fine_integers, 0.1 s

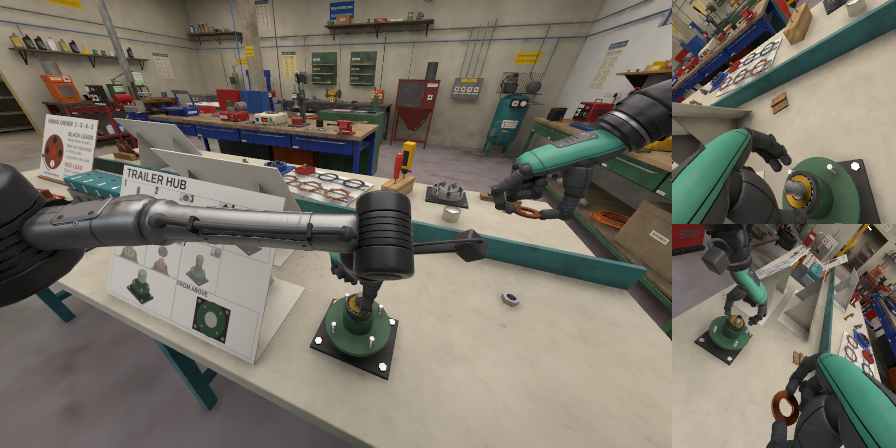R 416 -362 252, 0 1 -100, 51 86 0, 18, tips 17 23 107, 17 69 108, 6 45 63, -10 43 56, -22 42 51. L 407 -101 123, 1 1 -100, -100 9 -1, 50, tips 15 -14 125, 24 -78 125, 7 -79 125, -10 -41 59, -22 -40 54. Base. Camera 151 -14 431, 84 -13 -53, -14 -99 2
41626,-36159,25177,-8297,-30233,-92,1845,1668,2314,10682,1699,6863,10789,641,4455,6273,-1009,4344,5622,-2215,4205,5102,40685,-10120,12317,-21113,23082,76,4989,1540,-1376,12484,2389,-7842,12537,658,-7888,12547,-1000,-4102,5938,-2176,-4013,5350,0,0,0

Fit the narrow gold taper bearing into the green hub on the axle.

41618,-36157,25186,-8297,-30234,-89,360,1642,2903,10482,1813,6038,10511,641,4457,6265,-1019,4366,5614,-2165,4168,5088,40599,-10117,15981,-21136,23099,154,5192,1551,-1280,12483,2388,-7976,12535,654,-7990,12541,-1002,-4052,6382,-2080,-3934,5663,-12,-7,-1
